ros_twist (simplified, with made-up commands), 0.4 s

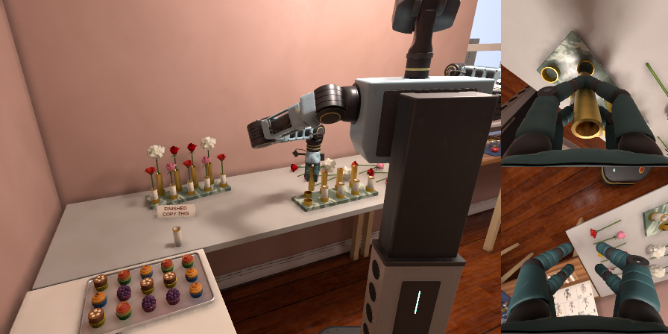R 502 -389 1135, 0 0 -100, 0 100 0, 32, tips 19 -24 131, 19 24 131, -19 24 131, -19 -24 131. L 412 211 912, -1 0 -100, 94 -33 -1, 0, tips 20 3 130, 19 -3 130, -19 -3 130, -19 3 131. Base. Camera -831 439 1442, 93 4 -35, 3 -100 -3

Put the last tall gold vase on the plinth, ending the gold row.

right_twist: {linear: {x: -0.001, y: 0.000, z: 0.001}, angular: {x: 0.00, y: 0.00, z: 0.00}}
right_gripper: {position: 0.032}
right_thumb: {thumb_x: 0.000, thumb_y: 0.000, thumb_z: 0.000}
right_index: {index_x: 0.000, index_y: 0.000, index_z: 0.000}
right_middle: {middle_x: 0.000, middle_y: 0.000, middle_z: 0.000}
right_ring: {ring_x: 0.000, ring_y: 0.000, ring_z: 0.000}
left_twist: {linear: {x: 0.000, y: -0.002, z: -0.002}, angular: {x: 0.00, y: 0.00, z: 0.00}}
left_gripper: {position: 0.000}
left_thumb: {thumb_x: 0.000, thumb_y: 0.000, thumb_z: 0.000}
left_index: {index_x: 0.000, index_y: 0.000, index_z: 0.000}
left_middle: {middle_x: 0.000, middle_y: 0.000, middle_z: 0.000}
left_ring: {ring_x: 0.000, ring_y: 0.000, ring_z: 0.000}
cmd_vel: {linear: {x: 0.000, y: 0.000}, angular: {z: 0.000}}
